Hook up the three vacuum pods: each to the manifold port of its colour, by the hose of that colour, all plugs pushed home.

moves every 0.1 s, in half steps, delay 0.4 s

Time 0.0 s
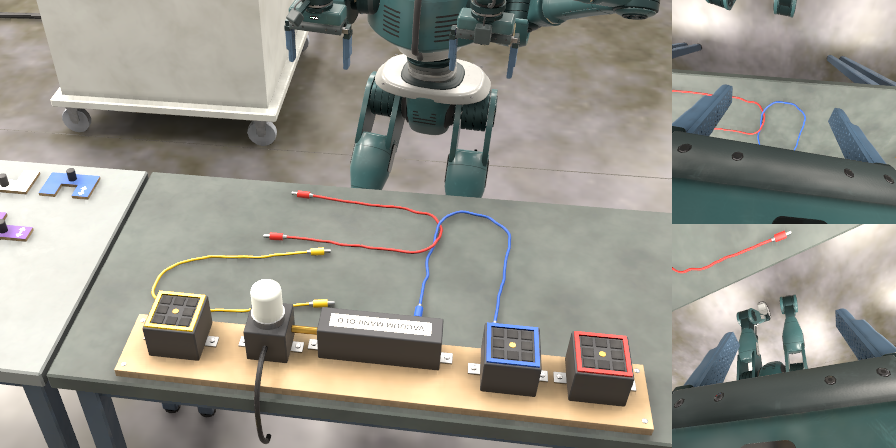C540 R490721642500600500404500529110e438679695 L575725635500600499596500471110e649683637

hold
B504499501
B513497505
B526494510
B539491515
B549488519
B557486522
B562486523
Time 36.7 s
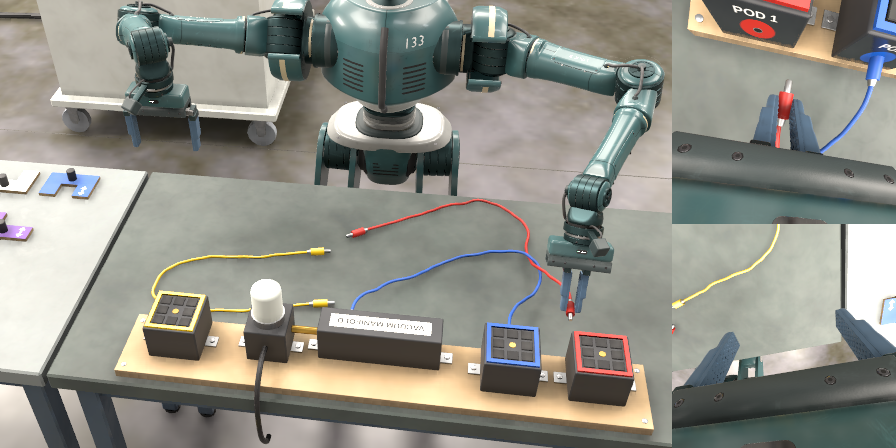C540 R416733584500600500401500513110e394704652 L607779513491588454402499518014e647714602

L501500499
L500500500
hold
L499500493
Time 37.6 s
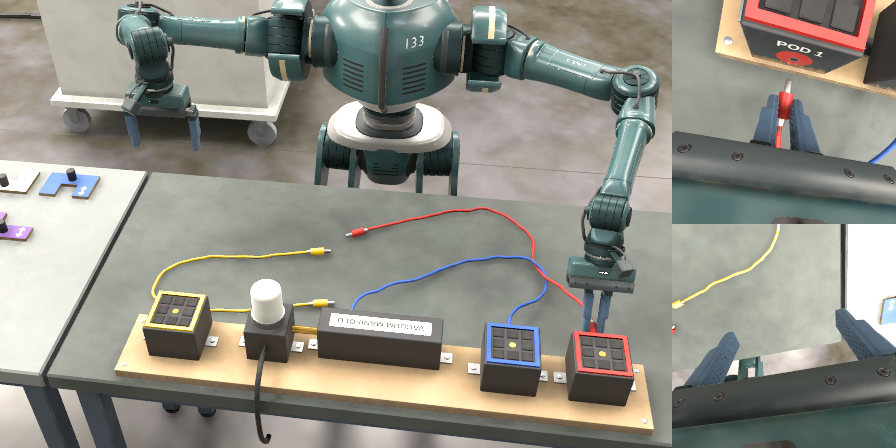C540 R416733584500600500401500513110e394704652 L616783504493588453401500515014e644715598

L498500489
L499500490
hold
hold
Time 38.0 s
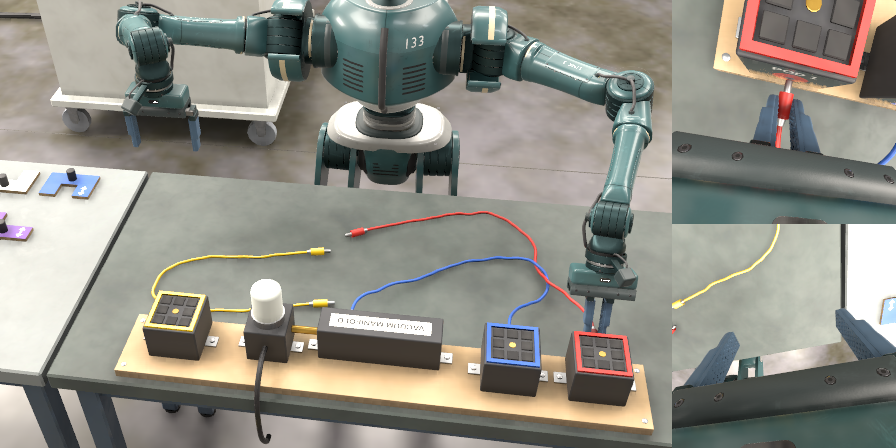C540 R416733584500600500401500513110e394704652 L615783500494589455401500514014e640716594

L498502486
L496502474497500500500
L495500467496500501500
L495500464493500501500
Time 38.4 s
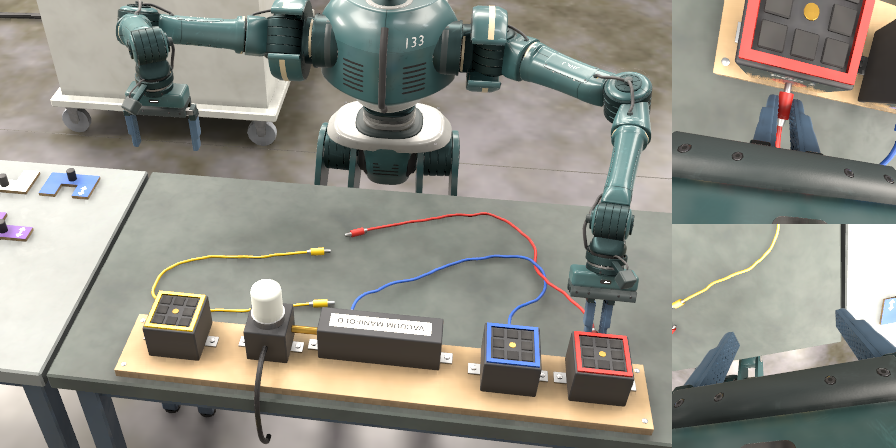C540 R416733585500600500401500513110e394704652 L615783499494589456401500514014e639716593

L494500460
L494500457
hold
L495500464
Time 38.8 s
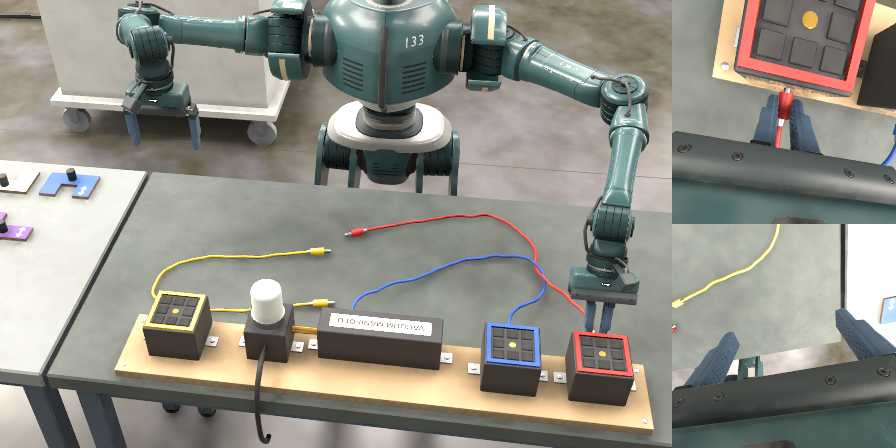C540 R416733585500600499401500513110e394704652 L615782497494590457401500515014e637716591

hold
L496500466
L497500476
L498500486493500501500
L499500493496500501500
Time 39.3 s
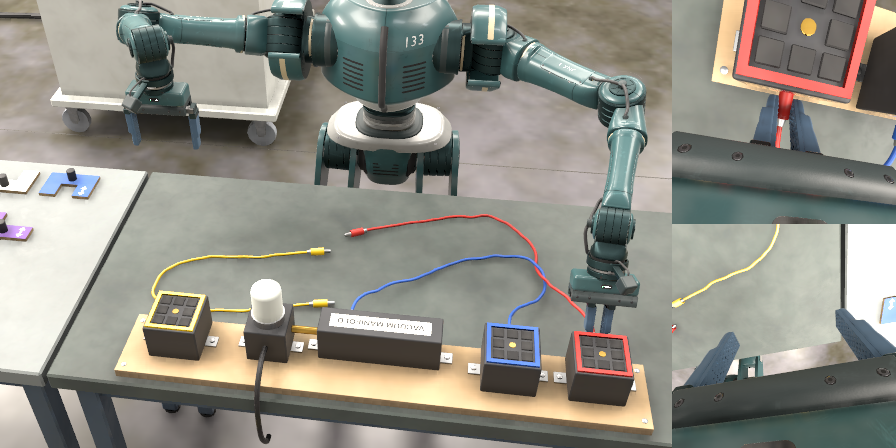C540 R416733585500600499401500513110e394704652 L615782496494590457401500515014e636717590

L500500500497500500500
L499500501
hold
L499500501500500500500
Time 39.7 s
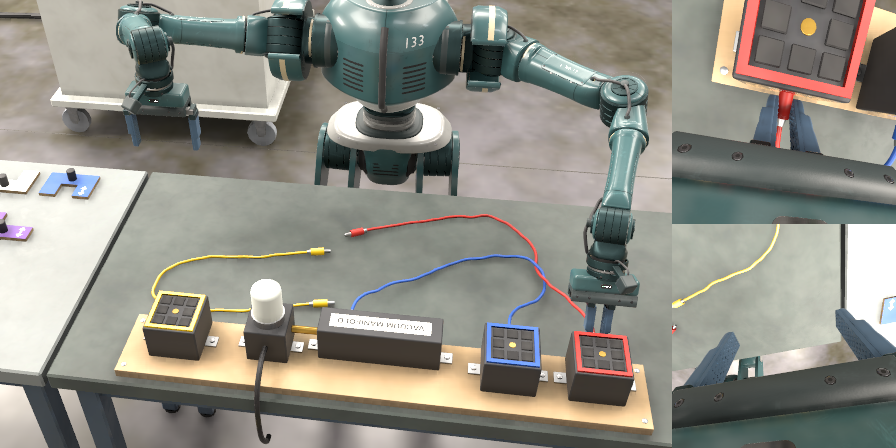C540 R416733585500600500401500513110e394704652 L615783496494590456401500515014e637716590

hold
L499500501501500501522
hold
L501500501
hold
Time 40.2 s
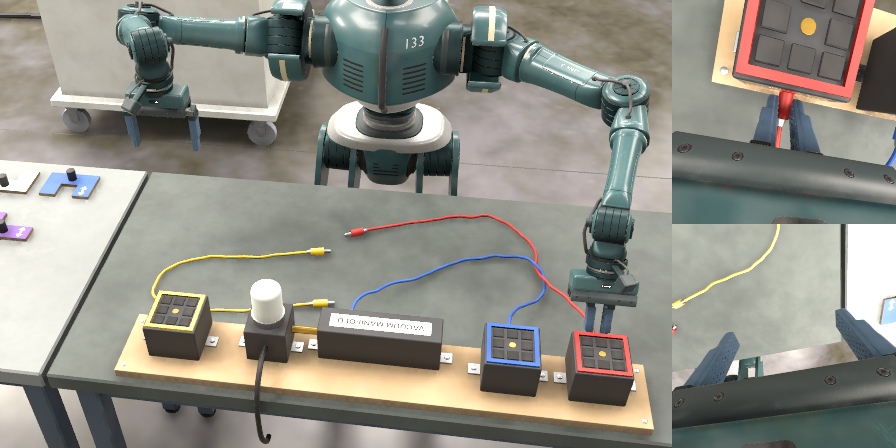C540 R416733584500600500401500513110e394704652 L615783496494589455401501514014e638716591

L501498501
L501482507
L500464516
L494444532500504500500
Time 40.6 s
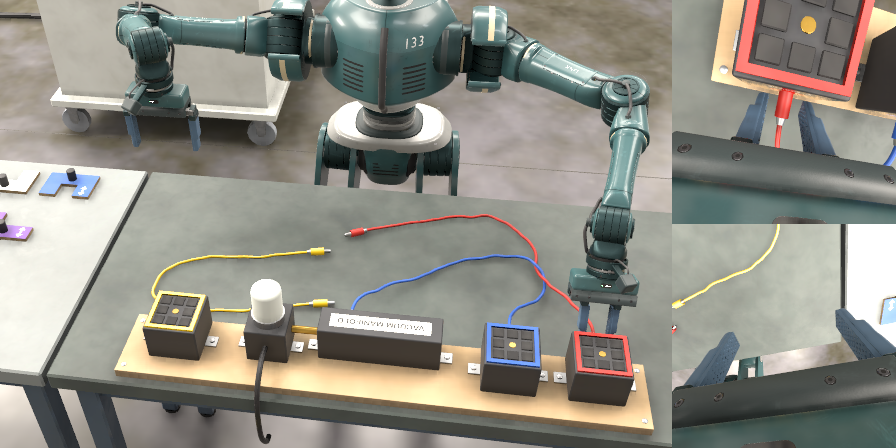C540 R416733584500600500401500513110e394704652 L614783496493589456401500514036e638716591

L480438550500510500500
L451458565500518500500
L422486577500528500500e525486534
L404504582500532500500e517494522
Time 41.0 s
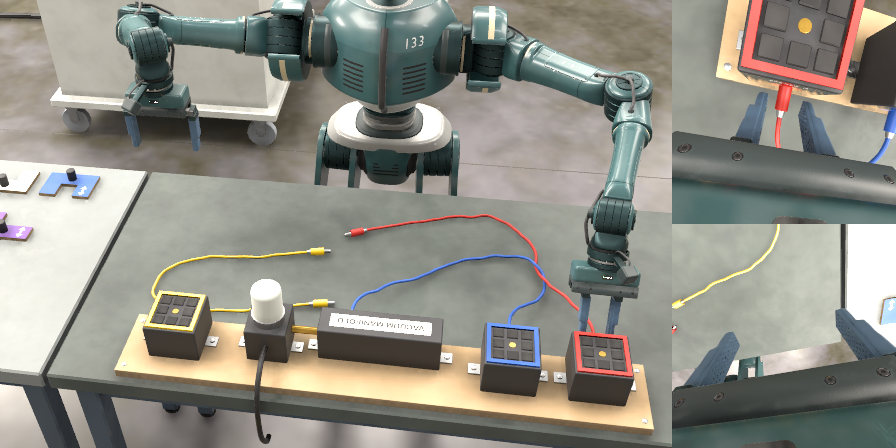C540 R416733584500600500401500513110e394704652 L615779498493589456401500514036e639715593

L403508583500534500500e513500518
L403510583500534500500e508500512
L403510583500534500500
L403508583500534500500
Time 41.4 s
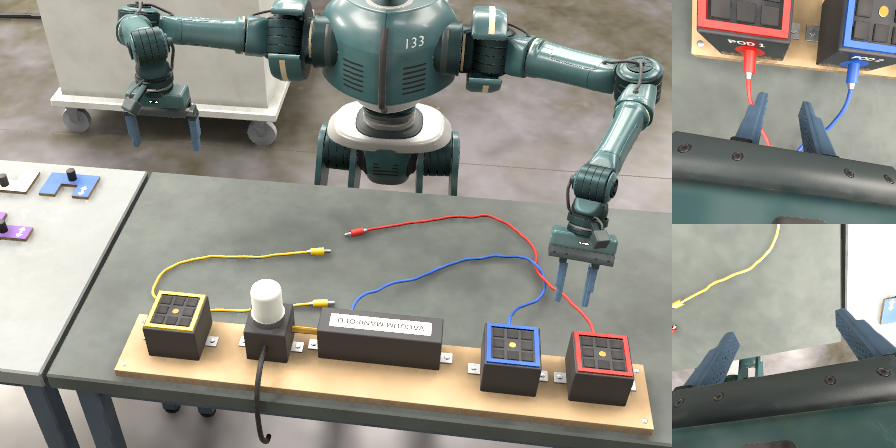C540 R416733584500600500401500513110e394704652 L602771513487589457404500529036e645711601

L403508583501534501500
L403508583501534501500
L403508583501534501500
L406510583500534503500e476494470
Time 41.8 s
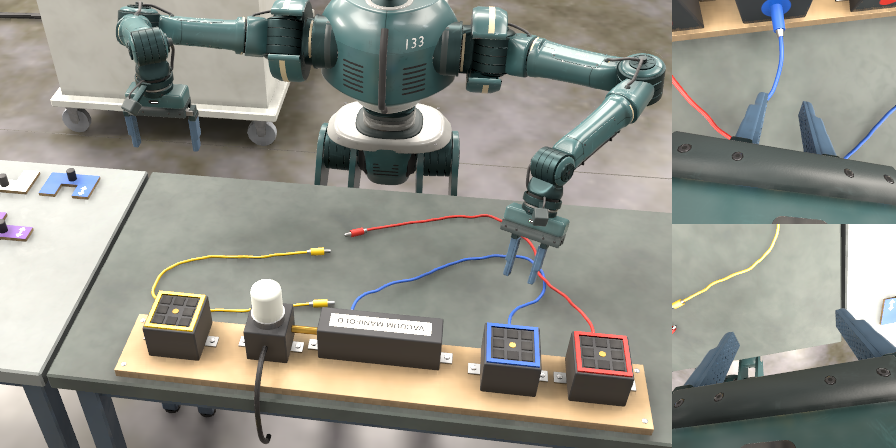C540 R416733584500600500401500513110e394704652 L584772528478589460413501549036e647711603

L404510585500534503500
L404508585500534500500
L406508583500534500500
L407508582500534500500e444498446
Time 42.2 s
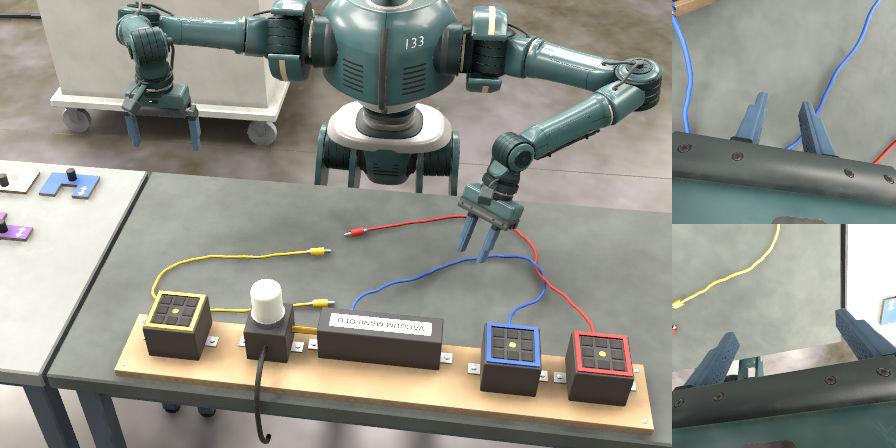C540 R416733584500600500401500513110e394704652 L561774547468589468429500571036e645712600

L410510582501532501500e433500445
L416514577501526501500e425504446
L424520568501520501500e427510450
L436524557499514501500
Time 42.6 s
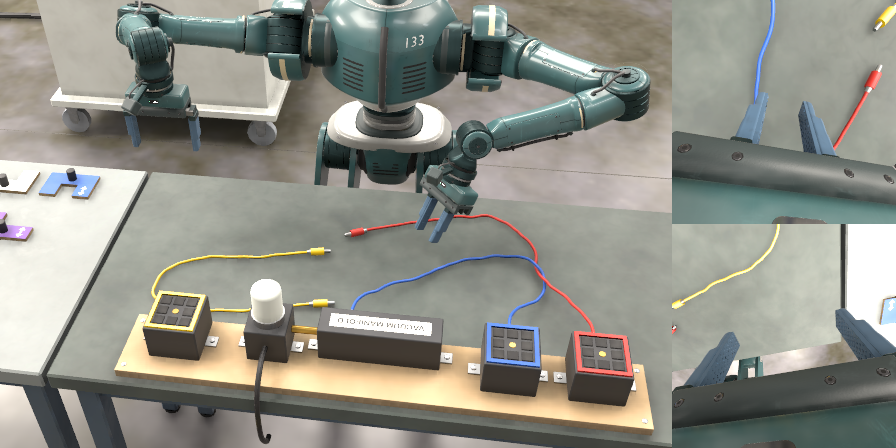C540 R416733584500600500401500513110e394703652 L541776565460589476449500586036e637711591

L446528548500508500500
L458524537500504500500
L469518525501504501500
L484510515
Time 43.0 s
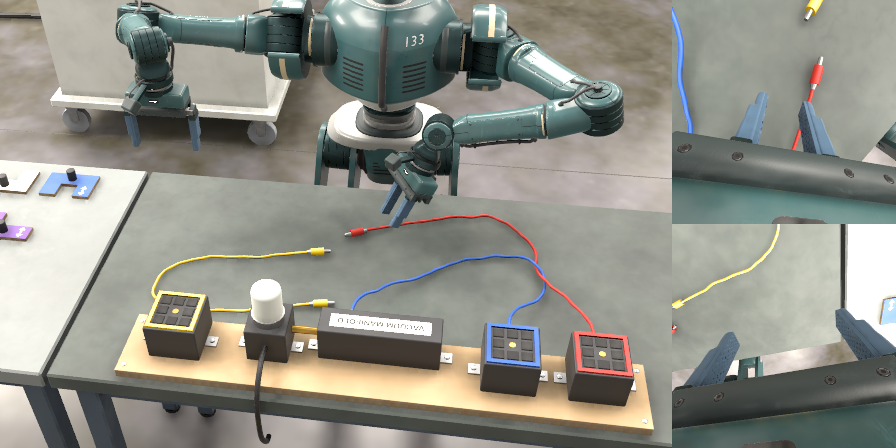C540 R416733584500600500401500513110e394703652 L525778578457589483464500593036e621712579

hold
hold
hold
L488512492499500499492
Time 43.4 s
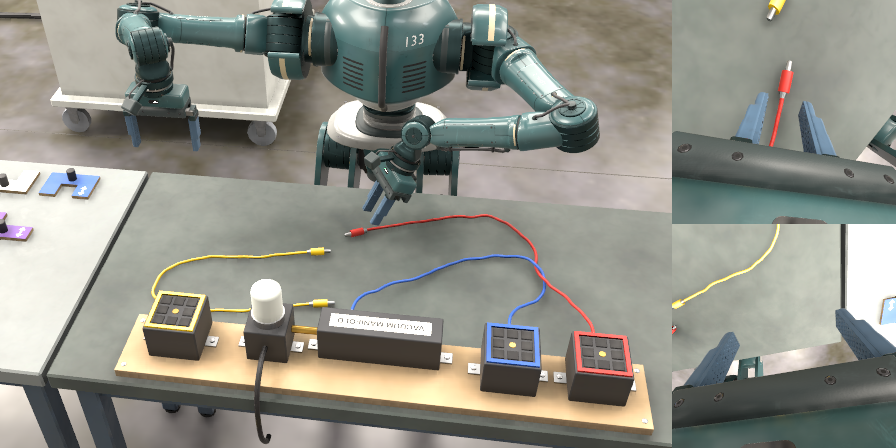C540 R416733584500600500401500513110e394703652 L515784587455588486469499595036e610717574

L474526486
L467538484
L472540487499500501500e469522492
R500500500 L483532493e478516496
L492520497e490510498
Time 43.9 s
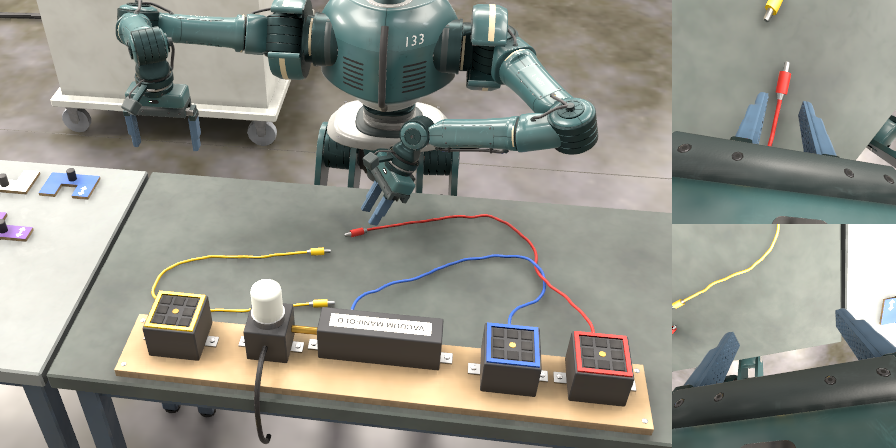C540 R416733584500600500401500513110e394703652 L514785587455588485469500595036e608718573

L499510499e496508501
Le499506501
hold
hold
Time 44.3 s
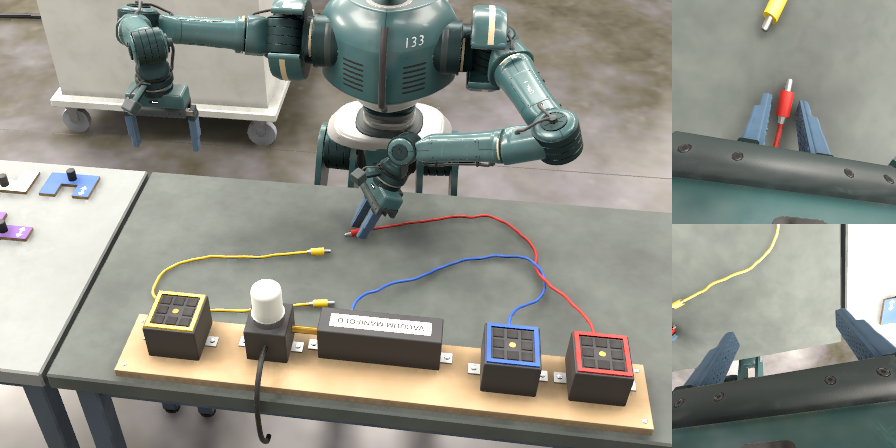C540 R416733584500600500401500513110e394703652 L509792584456588485469500595028e602722571

L500502500500500500472
hold
hold
hold
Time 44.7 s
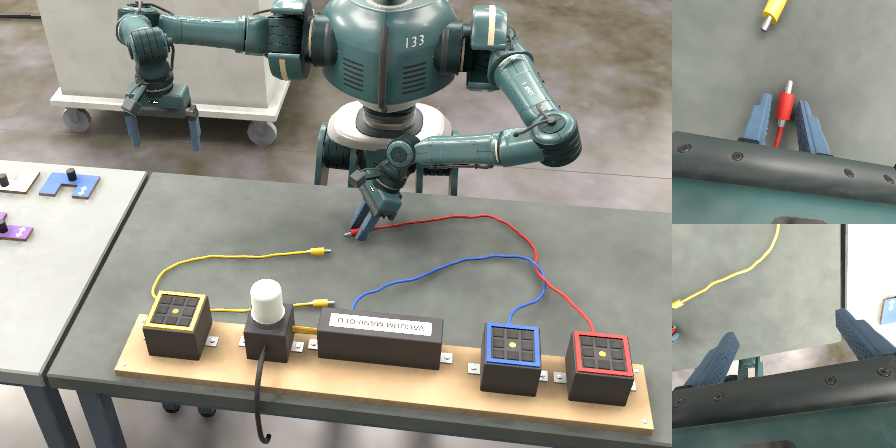C540 R416733585500600500401500513110e394704652 L508793584455588485469501595028e601723571

hold
hold
L501500501
L501484499501500499500
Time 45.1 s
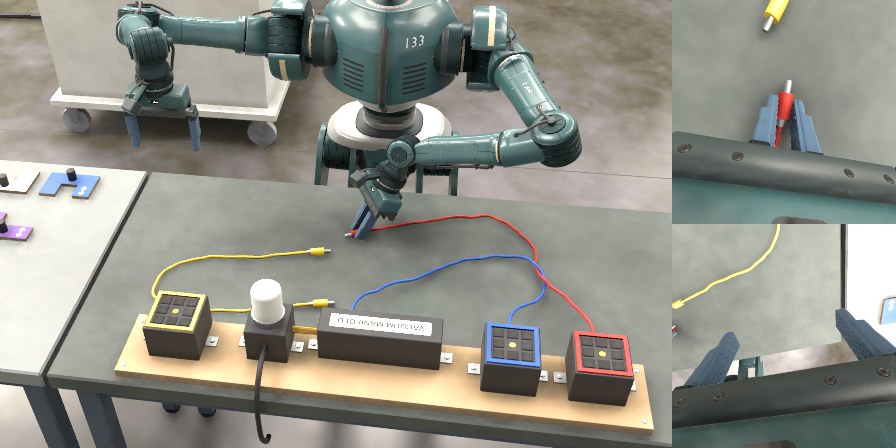C540 R416733584500600500401500513110e394704652 L508793584455588484469501595015e602723571

L503464492501496499500
L513448467500482500500
L526446439500466500500
L541462408500450500500e539472511
L549482390500440500500
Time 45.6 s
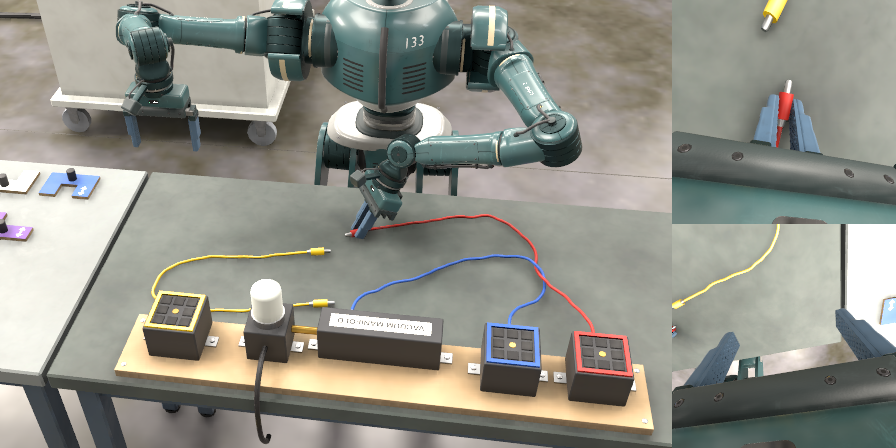C540 R416733584500600500401500513110e394704652 L508792584455588485469501595014e602722571

L551494383499436499500
L554498383500434497500
L554496383499434499500e508498503
L554496386500436500500e500496500
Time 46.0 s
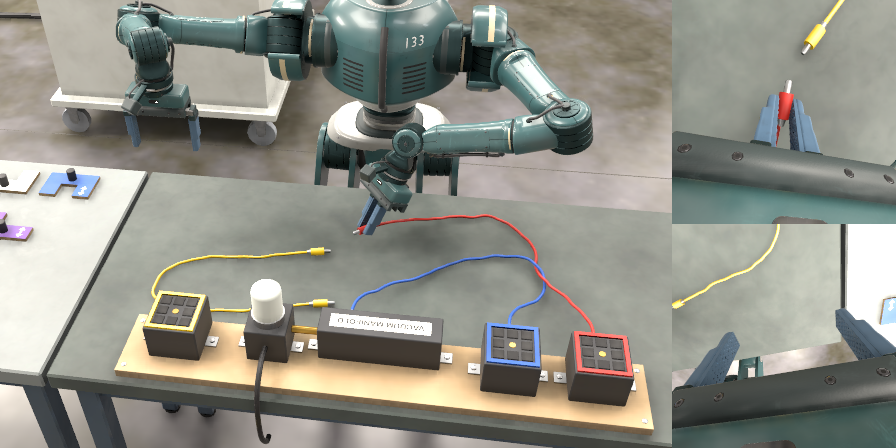C540 R416733584500600500401500513110e394703652 L514782572460588476448500586014e607716573

L549496390500442500500e492500497
L542498396500450500500e488500495
L529508413499466499500e481504493
L518510423499480499500
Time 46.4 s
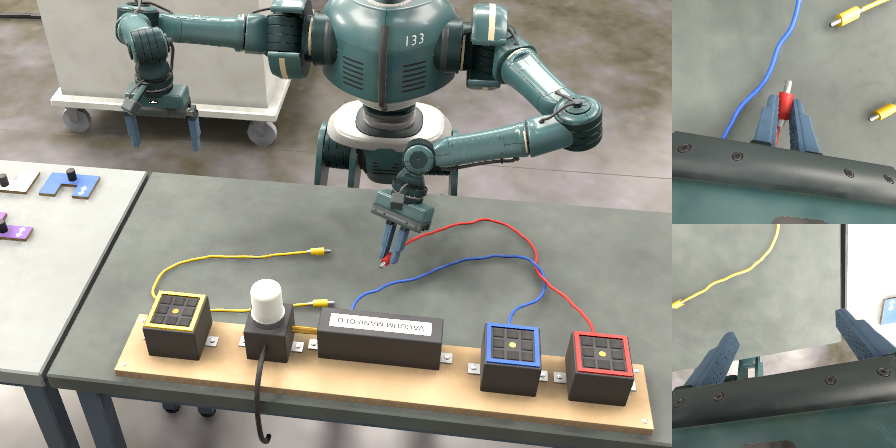C540 R416733584500600500401500513110e394703652 L525781547476589460415500553014e611716574

L509508441500490500500
L504506456499496501500
L503506476
hold
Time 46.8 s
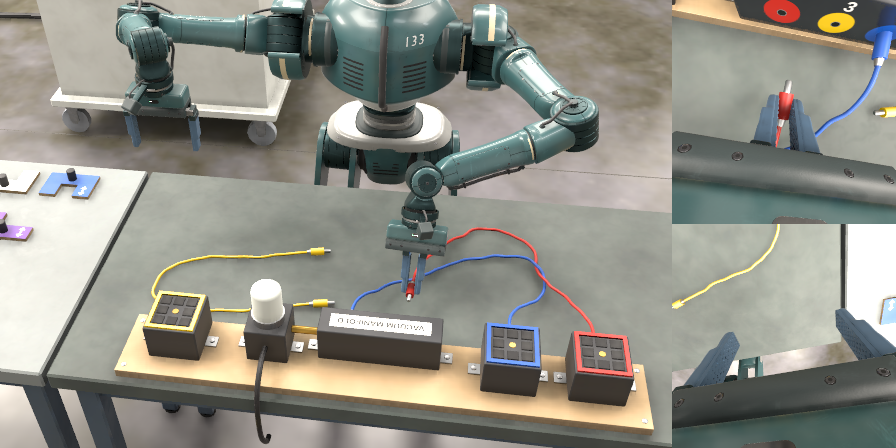C540 R416733584500600500401500513110e394703652 L534781526491589454402500519014e609716573

L500500500500500500500
hold
L499500499
L497498487
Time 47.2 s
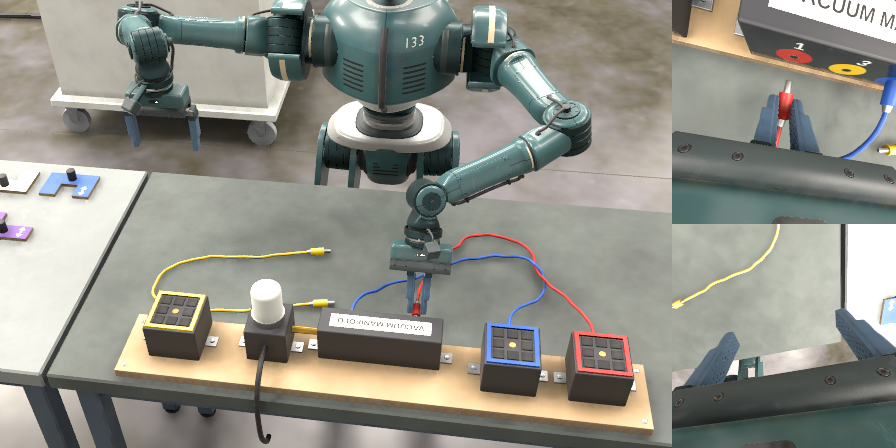C540 R416733584500600500401500513110e394704652 L536783516494588454401500515014e606718572

L494498476
L495498473
L496500477
L497498481
L500498484
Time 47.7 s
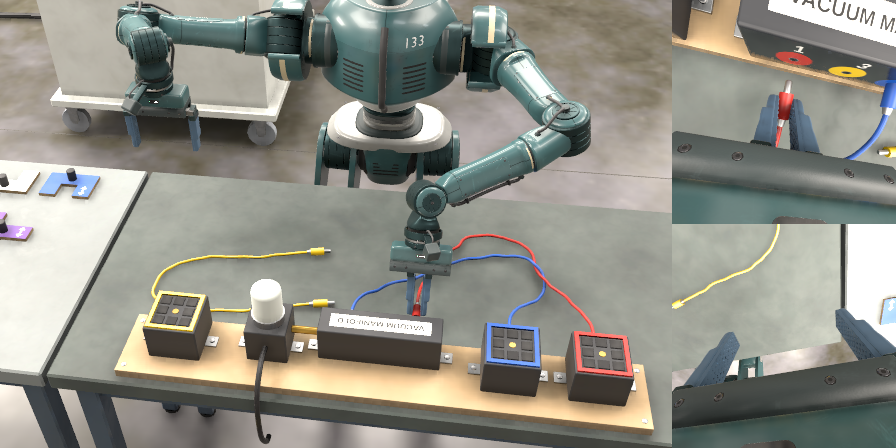C540 R416733584500600500401500513110e394704652 L536783515494588453401500515014e605718572

L499500490
L498500494499500501500
hold
hold
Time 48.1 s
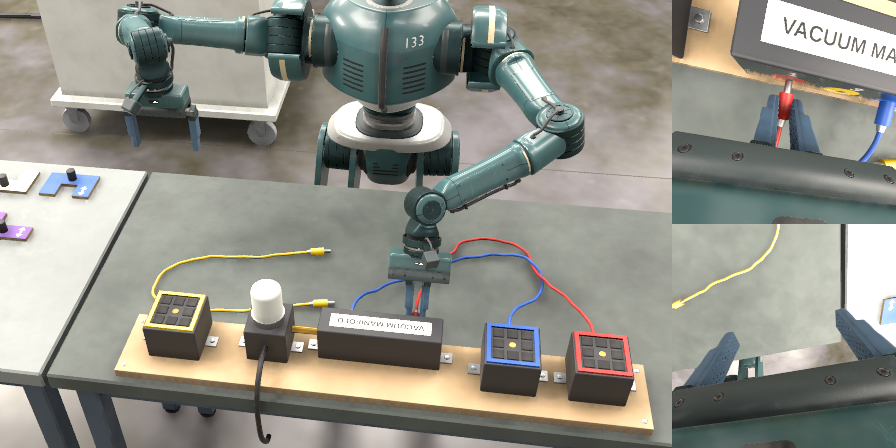C540 R416733584500600500401500513110e394704652 L535783510494588454401501515014e603719571

L497500487497500500500
L496500477
L495500470496500501500
L495500467494500502500
L494500463
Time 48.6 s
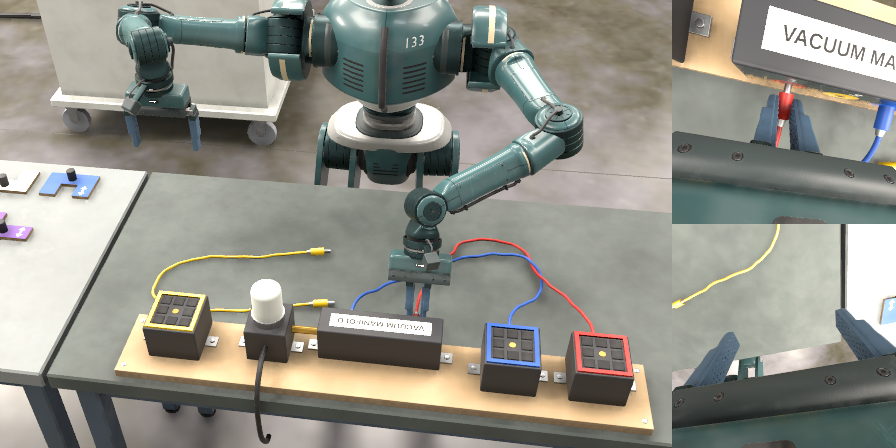C540 R416733585500600500401500513110e394704652 L535783509494588454401500514014e602719571

L494500466491500502500
L495500464491500502500
hold
hold
